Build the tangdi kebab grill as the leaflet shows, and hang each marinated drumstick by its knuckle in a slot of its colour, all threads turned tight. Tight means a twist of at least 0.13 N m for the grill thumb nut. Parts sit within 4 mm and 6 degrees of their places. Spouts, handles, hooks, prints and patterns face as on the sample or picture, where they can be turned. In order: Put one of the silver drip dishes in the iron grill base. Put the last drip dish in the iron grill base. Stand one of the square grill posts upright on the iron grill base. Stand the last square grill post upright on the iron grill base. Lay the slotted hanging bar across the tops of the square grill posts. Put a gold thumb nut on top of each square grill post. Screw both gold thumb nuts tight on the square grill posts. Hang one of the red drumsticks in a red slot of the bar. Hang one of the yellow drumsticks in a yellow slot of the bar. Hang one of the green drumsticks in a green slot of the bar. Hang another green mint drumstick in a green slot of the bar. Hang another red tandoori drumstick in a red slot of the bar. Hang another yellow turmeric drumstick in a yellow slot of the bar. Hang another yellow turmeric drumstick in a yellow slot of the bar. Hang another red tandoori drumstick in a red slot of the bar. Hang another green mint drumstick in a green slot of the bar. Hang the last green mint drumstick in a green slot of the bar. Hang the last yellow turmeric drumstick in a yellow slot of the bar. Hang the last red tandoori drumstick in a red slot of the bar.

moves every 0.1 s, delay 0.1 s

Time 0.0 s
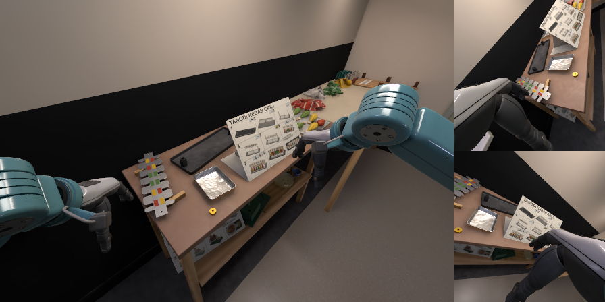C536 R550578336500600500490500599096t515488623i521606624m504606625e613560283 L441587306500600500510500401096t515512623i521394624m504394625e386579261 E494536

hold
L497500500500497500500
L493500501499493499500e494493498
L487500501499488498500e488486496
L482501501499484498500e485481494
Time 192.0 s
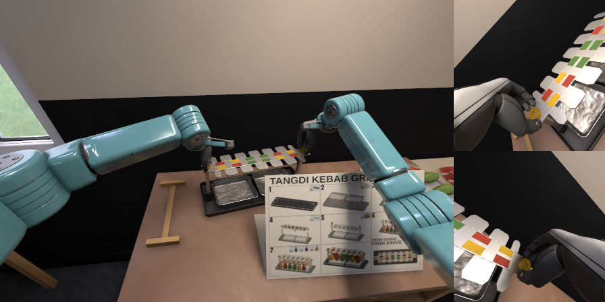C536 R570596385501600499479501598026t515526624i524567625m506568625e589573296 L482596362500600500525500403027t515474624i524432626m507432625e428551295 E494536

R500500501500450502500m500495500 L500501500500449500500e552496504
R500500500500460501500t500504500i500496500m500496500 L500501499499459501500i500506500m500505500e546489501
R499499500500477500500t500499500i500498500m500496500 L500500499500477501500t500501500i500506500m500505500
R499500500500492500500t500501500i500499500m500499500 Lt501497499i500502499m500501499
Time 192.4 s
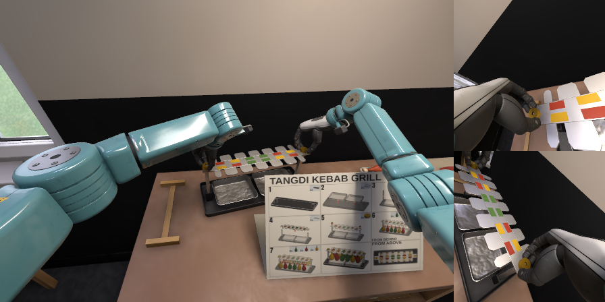C536 R570596385500600500431500572019t515529624i524564625m506563625e586563301 L482596361500600500573500432019t514472624i524438626m507437626e445548296 E494536

Rt501511497i499495499m500495498 Lt502486496i499505497m500505497
Rt502522493i499491497m500492496 L500500500t503476492i498509496m499508496
Rt501518495i499493498m500493497 Lt503474491i498511496m499510496
Rt501518495i499491497m499492497 Li498512496m499511495
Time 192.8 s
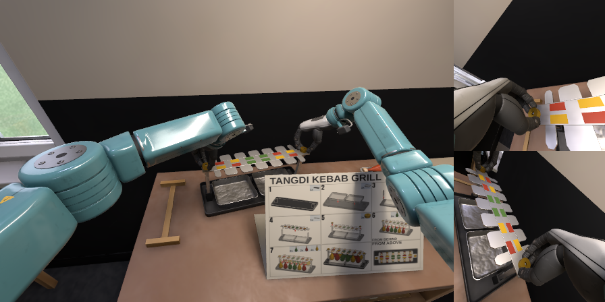C536 R570596385500600500430500571016t516531624i524563625m507561625e586563301 L482596361500600500573500432015t515469623i524438625m506438625e445548296 E494536

R500499500500502500500t501518494 L500499500500501500500i498513496
R500500500500516499500 L500499500500516500500
R501500500500535499500t502518494i498491497m500491496 L500500501500535500500
R500500499500548499500t502520493i498490497m500490496 L499500500499548500500e450499498
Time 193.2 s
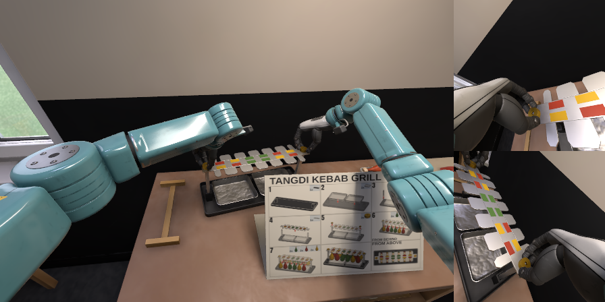C536 R570596385501600499449501586016t515531624i524562625m506562625e589568298 L482596362500600500555500417015t515468624i524439625m506438624e437549296 E494536

R499500500501553500500t502522492i498489496m500489495 L499500499499553499500
R500500500501556500500t502524491i498488496m500488495 L500500500499556499500
R499499500500557500500 L500500500500557499500
R499499501500555500500 L500500500500555499500e473501492
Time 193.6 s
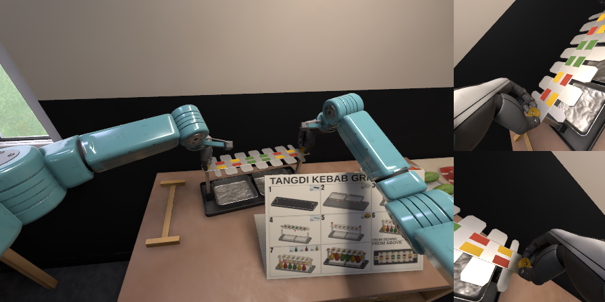C536 R570596384500600499524501597015t515531624i524562625m507562625e586574297 L482596361499600499481499402015t515469624i524439625m506438624e419550293 E494536

R500499501501550500500 L499499500500550499500
R500499500501546500500t502518494i498491497m499491496 L499499501500546499500t502482494i498510497m500508497
R500499500500544500500t501506498i499497499m500497499 L500499501500543499500t501494498i499503499m500503499
R499499500499542499500t500499500i500501500m500501500 L501499500500542499500t500501500i500499500m500499500
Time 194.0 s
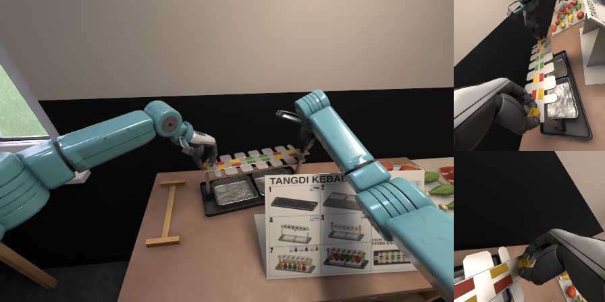C536 R571596385499600500580500560016t515531624i524562625m507562625e572570303 L482596361500600499424499435016t515469624i524438626m506438625e417552293 E494536

R499499500499537499500t500499500i500501500 L500500500501537500500i500499500m500499500
R499500500500525500500t500499500i500502500m500502500 L500500500501525500500t499501500i500498500m500498500
R500500499500508500500t500498500i500502500m500502500 L500500500500509500500t499502500i500498500m500497500
R500500500500487500500t501497500i500504500m500503500 L500500500500488501500t499503500i500497500m500496500e489496498
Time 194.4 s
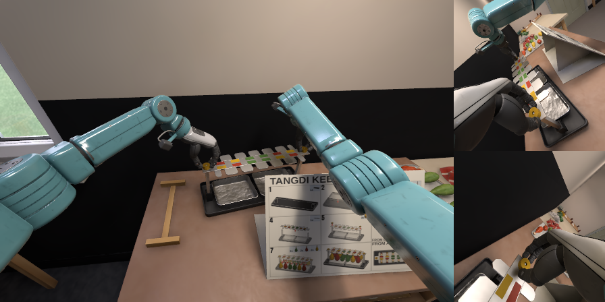C536 R570596385500600500596500529021t514528624i524565625m507564625e562560307 L482596362501600500406500467021t515471624i524436626m506436625e425553294 E494536

R500500500500472500500 L500500500500472501500m500498500
R500500499499464500500i500501500m500503500 L500500499500464500500i500497500
R500500499499460500500i500501500 L500500499500460500500t500501500m500499500e483497495
R501501500500457501500e537517485 L501500500500457500500e494507497
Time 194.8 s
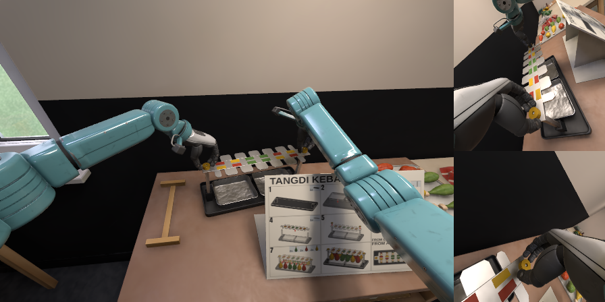C536 R570596385500600499567500575027t515526624i524567625m507568625e574571302 L482596361499600499437499423026t515474624i524432626m506433625e416551292 E494536

R501501500500453501500 L501500500500453500500e505512500
R500500500500448501500 L501500500500448500500
R500500500500444501500m499500500 L500500501501443500500
R500500500500443501500 L500500501501442500500
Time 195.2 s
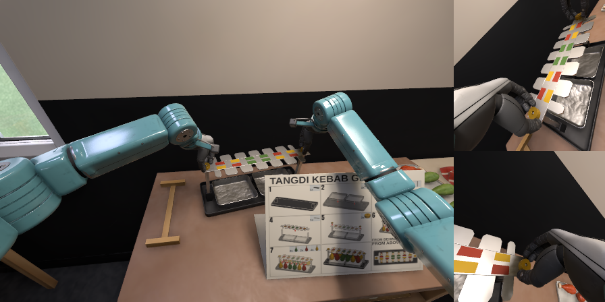C536 R570596385501600499507500600027t515526624i524568625m507568625e588574296 L482596361500600499496499400027t515474624i524432626m506433625e422553294 E494536

R501500501500444501500t500505500i500496500m500495500 L500500501500443500500t500496500i499506499m500504500
R500499501500448501500 L500500500500448501500e551494505
R500499501500454501500i500495500m500495500 L500500499500453501500t500496500i500506500m500504500e550487502
R500500500500470501500t500504500i500495500m500494500 L500500499500470501500t500501500i500504500m500504500
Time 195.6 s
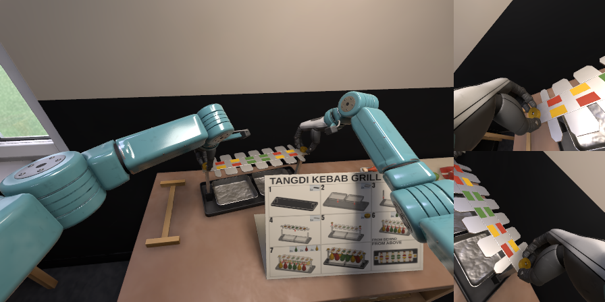C536 R570596385500600500438500579020t515530624i524564625m507564626e588565299 L482596362500600500565500424020t514472624i524437625m506436625e442551296 E494536

Rt500499500i500498500m500499500 L500500500500487500500i500499500m500504500
Rt501508498i499497499m500496498 L499500500t501495499i499502499m500501499
R499500500t501519494i498494498m499493496 Lt502484496i499505498m500504498
Rt502527490i498489496m499489494 Lt503479494i499509497m500505497
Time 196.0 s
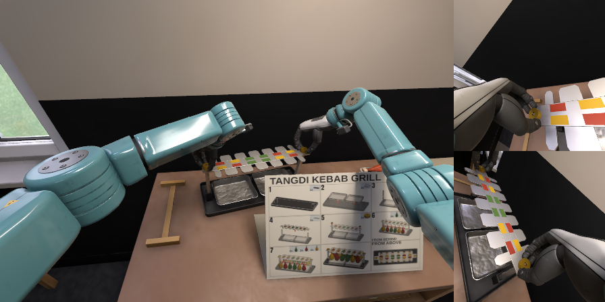C536 R570596385500600500430500572017t516531624i524563625m506562625e587563301 L482596362500600500574500432018t514471624i524438625m506437625e446550296 E494536

Rm499489495 Lt502482494m500507497
Ri498488496m500488495 Lt502484495i498510497
R500499500500509500500 L500500500500509500500e488495501
R501500500500527500500 L500500500500528500500t503484495
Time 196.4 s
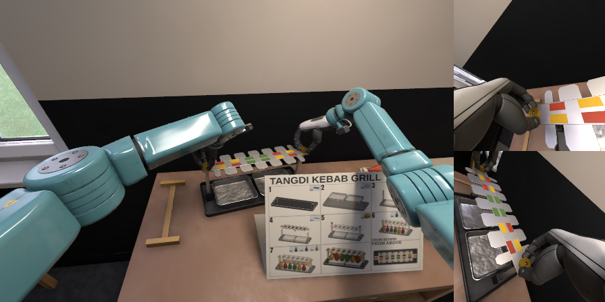C536 R570596385500600500433500575015t515532624i524562625m507562625e587564300 L482596362500600500571500429016t514469624i524437625m506438624e444550296 E494536

R501500500500543499500 L499500500500543500500
R499500500500551499500 L499500500499552500500t503483495i498511497m500508497e449500496
R499500500500555500500 L500500500499555500500t502480493i498512496
R499500500500557500500 L500500500500557499500t502478492i498514495m499509496
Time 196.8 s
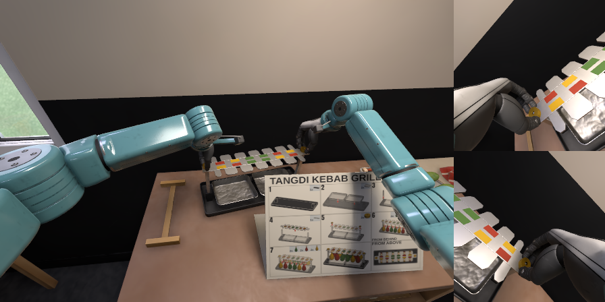C536 R570596385500600499505501600015t515532624i524562625m507562625e590573296 L482596362499600499499499400016t516469624i524438625m507438624e425549295 E494536

R500500500501556500500 L500500499500556499500t502476491m499510496
R499499500501552500500 L500500500500552499500
R500499501500548500500t503523491 L500499501500548499500t501478492i497513496m500509497
R500499500499545500500t501511497i499495499m499494498 L500499501500545499500t501489497i499506498m500504498
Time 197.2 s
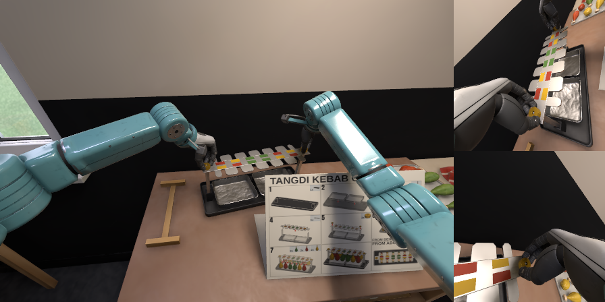C536 R571596385500600500570500571015t515532624i524562625m507562625e578572300 L482596361500600499433499426015t515469624i524438625m506439625e416552292 E494536

R499499500499543499500t501500500i500501500m500499500 L500500500500542500500t501500500i500499500m500499500
R499499500500540499500t500499500m500501500 L500500500500540500500t500501500
R499500499500530500500t500499500i500502500m500502500 L500500500501530500500t500501500i500499500m500498500
R500500498500516500500t500499500i500502500m500502500 L501500500501517500500t499502500i500498500m500498500
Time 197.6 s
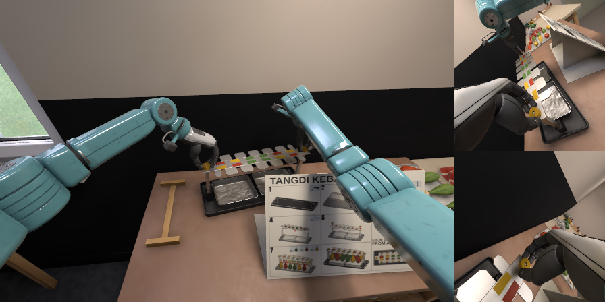C536 R570596385500600500596500529020t514529624i524564625m507564626e563561306 L482596362500600500406500466020t516471624i525436625m506437625e424554294 E494536

R500500499499494500500t500497500i500503500m500503500 L500500500500495501500t499502500i500497500m500497500e495495499
R500500500499474500500t501496500i500503500 L500500500500474500500
R501501499500463500500t501497500i500502500m500503500e532536485 L499500500500462500500
R500500499500458500500m500502499 L500500499500458500500t500501500i499499500m500498500e482499495
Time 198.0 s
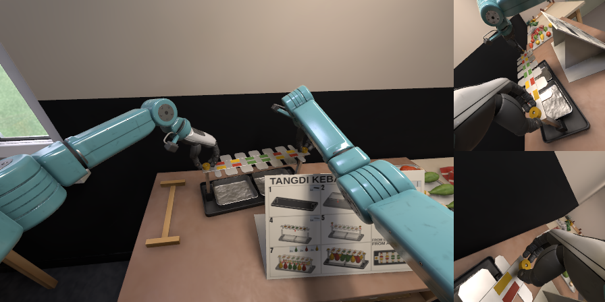C536 R570596385500600500583500556026t515526624i524567625m507567626e570569303 L482596362499600500420499440024t515473624i525433625m506434625e418552293 E494536

R501500500500455501500 L501500500500456500500t500501500e493506497
R501500500500452501500 L501500500500452500500
R500501500500447501500 L501500500500446500500t500501500
R500500500500443501500 L500499501501443500500m501499500
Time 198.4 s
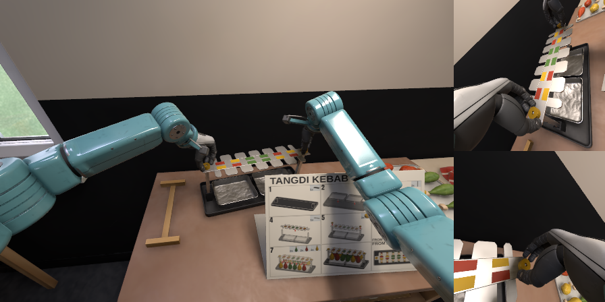C536 R570596384501600500518500598027t515526624i524567625m507568625e583576297 L482596361500600499486499401026t515474624i524433625m506433625e419553293 E494536

R500500500499442501500 L500500501501442500500
R500500501500444501500t500505500i500495500m500496500 L500500501501443500500t500496500i500505500m500504500
R500499501500449501500 L500500500500448500500e550495505
R501499501500454501500i500495500m500496500 L500500499500454501500t500496500i500505500e551488503
